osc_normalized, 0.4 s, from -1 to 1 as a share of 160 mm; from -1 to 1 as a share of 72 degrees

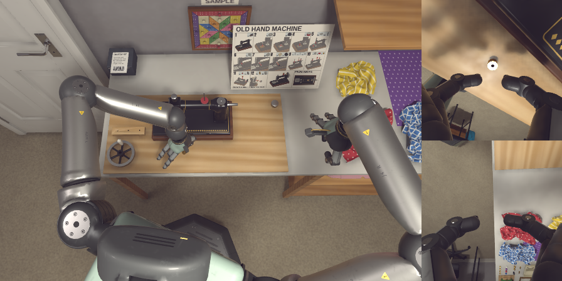R 544 -268 379, 0 0 -100, 89 45 0, 30, tips 0 -25 129, 23 102 129, 0 23 131, -23 103 129. L 444 203 59, 0 1 -100, 86 -51 0, 25, tips 0 22 129, 23 -102 129, 0 -20 131, -23 -102 129. Base. Camera 154 -66 1199, 31 14 -94, 40 -92 -1

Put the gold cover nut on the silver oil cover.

[0.000, -0.002, -0.001, 0.000, 0.000, 0.000, 0.51, 0.000, 0.000, 0.000, 0.000, 0.000, 0.000, 0.000, 0.000, 0.000, 0.000, 0.000, 0.000, -0.003, 0.002, -0.086, 0.000, 0.000, -0.005, 0.61, 0.000, 0.000, 0.000, 0.000, 0.000, 0.000, 0.000, 0.000, 0.000, 0.000, 0.000, 0.000, 0.000, 0.000, 0.000]
